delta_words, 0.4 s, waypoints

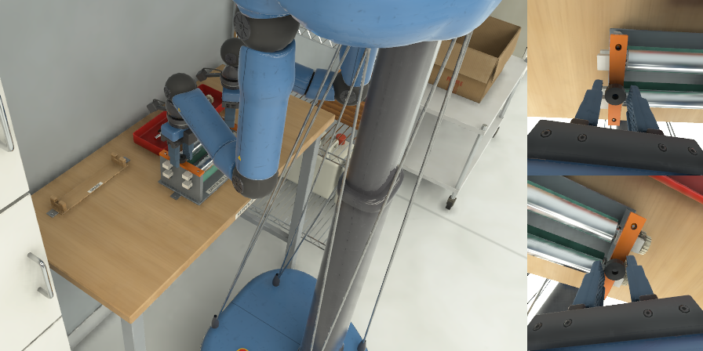R -5 1044 1353, -1 100 0, 1 0 100, 33. L -127 1044 1169, 0 100 0, 66 0 75, 36. Base. Camera 1992, 6 68 73, 100 -9 0

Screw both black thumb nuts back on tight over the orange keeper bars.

R up 1 tipaway 0 close 1 L away 1 tipaway 0 close 4 B500500500
